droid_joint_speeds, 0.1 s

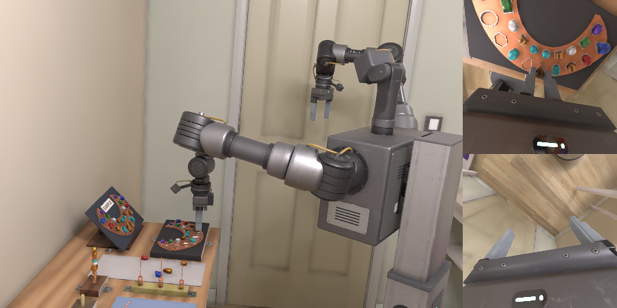R joints -24 147 28 87 -83 50 117, 479 -446 384, 0 0 -100, 0 100 0, 110. L joints 102 23 -115 94 -69 10 23, 552 197 56, 0 0 -100, 69 -73 0, 17. Torso joints 691. Base. Camera -429 1326 670, 59 -77 -23, -78 -62 7

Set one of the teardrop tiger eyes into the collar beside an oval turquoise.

[-0.01, 0.00, -0.01, -0.01, 0.00, 0.00, -0.01, 0.00, -0.05, -0.02, -0.01, -0.04, 0.03, -0.03, -0.02, 1.00, 0.000, 0.000, 0.000, 0.00]
